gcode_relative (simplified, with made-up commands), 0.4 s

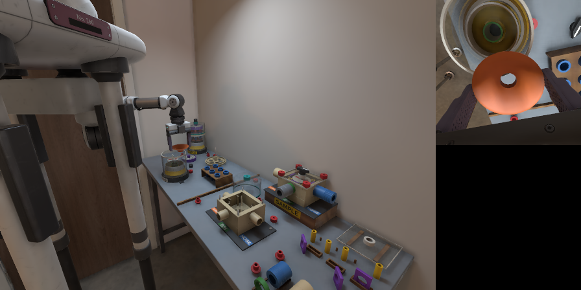R 542 -167 186, 0 -1 -100, 66 -75 1, 87. Base. Camera -359 -486 491, 94 13 -31, 13 -99 -2

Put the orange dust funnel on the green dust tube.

G91 G1 X27.5 Y42.1 Z-8.3 A0.0 B-0.1 C-1.4 S82.8
